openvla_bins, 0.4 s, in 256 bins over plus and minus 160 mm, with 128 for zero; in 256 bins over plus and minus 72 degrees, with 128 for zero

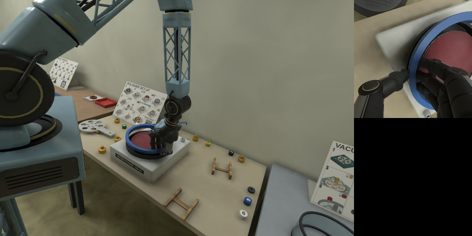R -79 151 851, -30 74 61, -48 -67 57, 8, tips 0 -19 175, 30 17 178, 0 13 178, -30 17 178. Base. Camera 630, 13 -90 -41

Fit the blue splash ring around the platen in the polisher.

126 130 131 128 128 128 0 128 128 128 128 128 128 128 128 128 128 128 128 128 128 128
